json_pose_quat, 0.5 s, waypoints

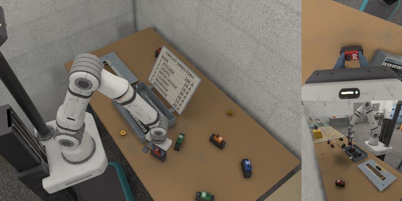R 407 -167 915, 0 0 -100, -55 84 0, 39. Base. Camera 185 -679 2019, 22 57 -79, 93 -38 -2
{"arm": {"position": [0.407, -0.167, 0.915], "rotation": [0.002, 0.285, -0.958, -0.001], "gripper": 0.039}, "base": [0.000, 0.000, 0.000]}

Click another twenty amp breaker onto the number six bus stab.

{"arm": {"position": [0.413, -0.126, 1.025], "rotation": [0.000, 0.513, -0.859, 0.001], "gripper": 0.028}}
